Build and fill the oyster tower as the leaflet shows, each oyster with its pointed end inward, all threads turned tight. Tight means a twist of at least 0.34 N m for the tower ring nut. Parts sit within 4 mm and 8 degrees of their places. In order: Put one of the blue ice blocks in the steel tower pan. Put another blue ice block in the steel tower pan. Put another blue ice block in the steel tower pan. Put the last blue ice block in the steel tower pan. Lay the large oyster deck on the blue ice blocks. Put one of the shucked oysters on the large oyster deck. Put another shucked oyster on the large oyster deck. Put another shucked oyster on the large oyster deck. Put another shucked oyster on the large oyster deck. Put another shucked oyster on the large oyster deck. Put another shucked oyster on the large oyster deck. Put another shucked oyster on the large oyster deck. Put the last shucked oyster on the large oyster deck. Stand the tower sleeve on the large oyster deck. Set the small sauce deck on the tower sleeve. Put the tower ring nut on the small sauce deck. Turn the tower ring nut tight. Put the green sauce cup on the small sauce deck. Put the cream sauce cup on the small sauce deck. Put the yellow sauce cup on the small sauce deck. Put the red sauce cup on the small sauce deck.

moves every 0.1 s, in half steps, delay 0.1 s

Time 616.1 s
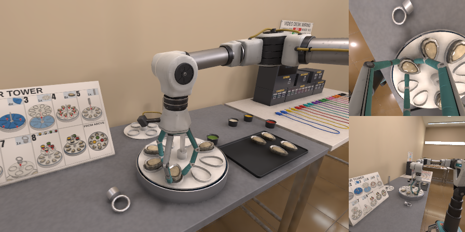C523 R505594360498600501531500595047t500471699i526515700m473516699e581511407

Rt500496500i503502500m497502500
Rt500496500m498501500
hold
Ri501500500
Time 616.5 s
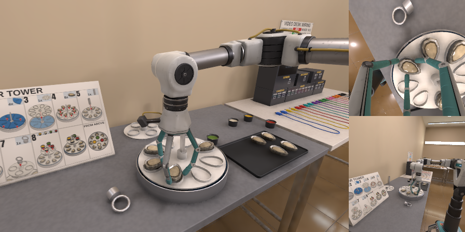C523 R505594360498600501531500595055t500466699i530517700m471517699e581511407

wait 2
R502480498t500499500i501501500m499501500
R504460498
R518440496t500499500
R538430498500502500500m499500500
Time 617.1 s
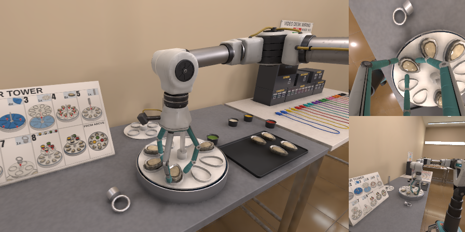C523 R506590360498600501531500595057t500465699i530518700m470518699e582508407

R575434505500504500500
R606444517
R634462533500506498500
R648480550500506498500
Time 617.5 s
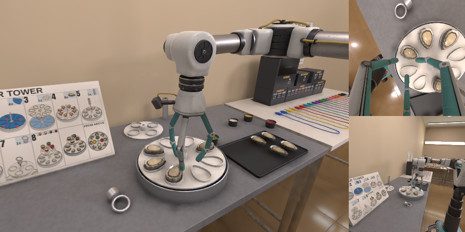C523 R519581362498600501533500595058t500465699i530518700m469518699e593504414

R651496565500508498500e649494559
R648506578500508498500
R644514588500508496500
R638520595500508496500
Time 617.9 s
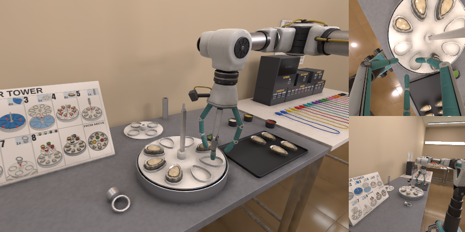C523 R542581374498600501537500593058t500465699i530518700m469518699e617503423

R633524601500508496500
R627528606500510498500
R622530612500510498500e672516495
R618530615500510498500e665514483
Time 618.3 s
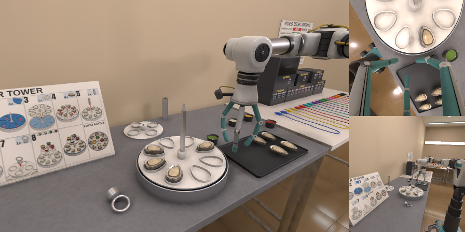C523 R562586391498600500541500591058t500465699i530518700m469518699e644506426

R612532619500508498500e654514474
R611532624500508498500e645516467
R607534626500508498500e629518463
R605534626500508498500e619516460
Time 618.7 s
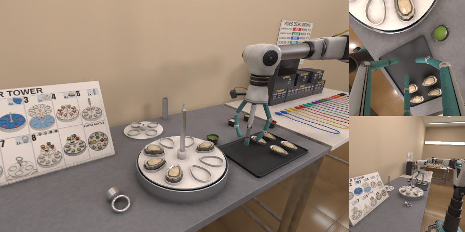C523 R579591410499600499545501589058t500465699i530518700m469518699e666509422

R599532623e601510462
R590532616502506498500
R572526595
R553518571
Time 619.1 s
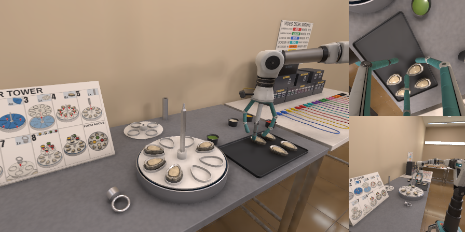C523 R593596429500600499548501588058t500465699i530518700m469518699e680510417

R534510543502502500500
hold
hold
R502498502
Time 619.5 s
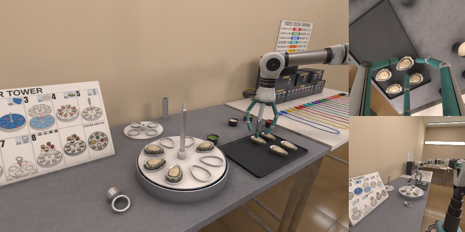C523 R597598434500600500549500587058t500465699i530518700m469518699e683510416

hold
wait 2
R502508496
R502518496
R502528496
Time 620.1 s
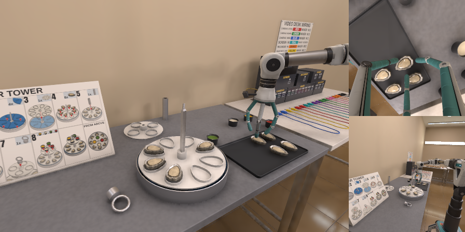C523 R597599435500600500549500587058t500465699i530518700m469518699e683511416

R502534498
R502532498
R500526498500502500500
R500516498
